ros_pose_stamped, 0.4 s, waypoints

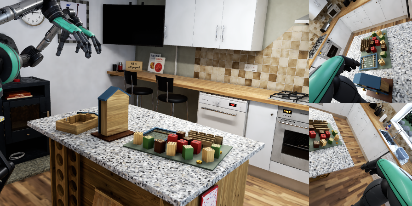R 429 7 526, 0 0 -100, 100 0 0, 96, tips 15 -12 123, 21 106 124, 4 106 125, -13 107 122, -28 104 102. L 359 475 509, 0 0 -100, -100 0 0, 96, tips 15 12 123, 21 -106 124, 4 -106 125, -13 -107 122, -28 -104 102. Base. Camera 780 -1093 608, -3 97 -23, 100 4 5
right_pose: {position: {x: 0.4288, y: 0.0070, z: 0.5261}, orientation: {x: -0.707, y: -0.707, z: 0.001, w: 0.000}}
right_gripper: {position: 0.0960}
right_thumb: {thumb_x: 0.0149, thumb_y: -0.0120, thumb_z: 0.1231}
right_index: {index_x: 0.0211, index_y: 0.1056, index_z: 0.1242}
right_middle: {middle_x: 0.0039, middle_y: 0.1063, middle_z: 0.1253}
right_ring: {ring_x: -0.0126, ring_y: 0.1067, ring_z: 0.1216}
right_little: {little_x: -0.0282, little_y: 0.1043, little_z: 0.1022}
left_pose: {position: {x: 0.3585, y: 0.4748, z: 0.5092}, orientation: {x: -0.707, y: 0.707, z: -0.001, w: 0.000}}
left_gripper: {position: 0.0960}
left_thumb: {thumb_x: 0.0150, thumb_y: 0.0120, thumb_z: 0.1231}
left_index: {index_x: 0.0211, index_y: -0.1057, index_z: 0.1242}
left_middle: {middle_x: 0.0040, middle_y: -0.1062, middle_z: 0.1253}
left_ring: {ring_x: -0.0126, ring_y: -0.1069, ring_z: 0.1215}
left_little: {little_x: -0.0281, little_y: -0.1044, little_z: 0.1022}
base: {forward: 0.0000, left: 0.0000, turn_left: 0.000}

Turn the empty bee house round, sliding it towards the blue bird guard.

right_pose: {position: {x: 0.4307, y: 0.0074, z: 0.5256}, orientation: {x: -0.707, y: -0.707, z: 0.001, w: 0.001}}
left_pose: {position: {x: 0.3598, y: 0.4748, z: 0.5083}, orientation: {x: -0.707, y: 0.707, z: 0.000, w: -0.001}}
base: {forward: -0.0789, left: 0.0308, turn_left: -0.108}
